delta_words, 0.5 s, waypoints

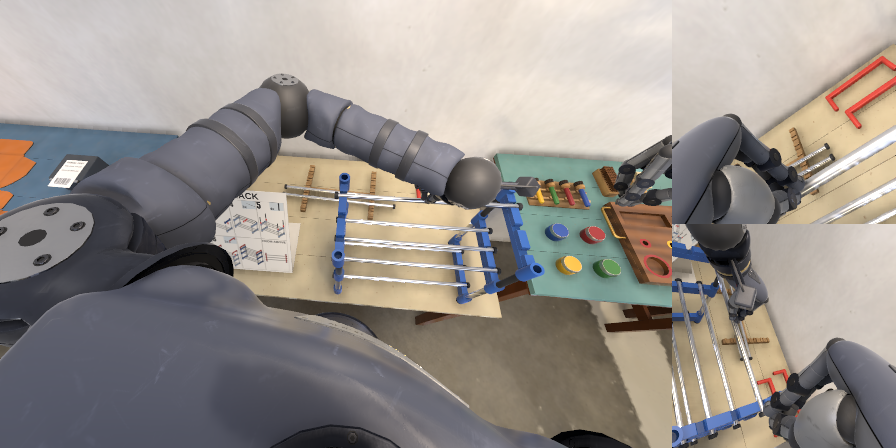R 431 298 197, 0 100 1, -64 -1 77, 0, tips 13 41 124, 24 47 125, 6 51 124, -10 41 61, -21 40 55. L 216 476 314, 1 100 1, -6 1 -100, 0, tips 15 -41 124, 24 -49 125, 6 -46 122, -10 -41 61, -21 -40 56. Base. Head 25 63. Camera 821, 0 89 45, 100 0 0

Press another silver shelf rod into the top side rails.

R right 1 down 1 away 2 tipaway 0t500503499i500502500m500499500r500500500l501501500 L left 3 down 23 near 3 tipnear 1 tipleft 1t502479492i497508496m499505498r500500498l500500498 B500500500
